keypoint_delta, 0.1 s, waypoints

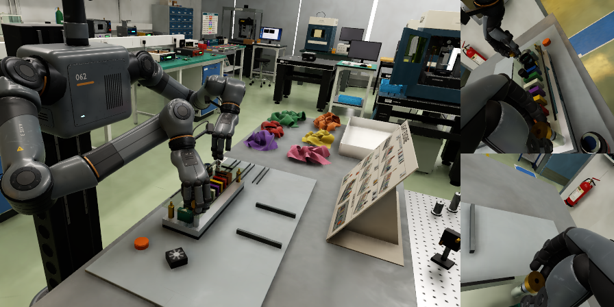R -52 437 679, 1 100 3, 44 3 -90, 35, tips 17 21 124, 26 72 125, 6 72 125, -13 40 66. L -6 427 964, 0 100 0, 17 0 99, 18, tips 17 -25 123, 25 -60 125, 6 -59 125, -13 -42 57. Base. Camera 545, 3 40 92, 100 -7 0

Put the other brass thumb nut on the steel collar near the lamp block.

R500500499499500504503501496t499500500i500500500m500500500r500500500 L502502495491499484496499513t502475493i499514495m500511495r500501500 B500500500
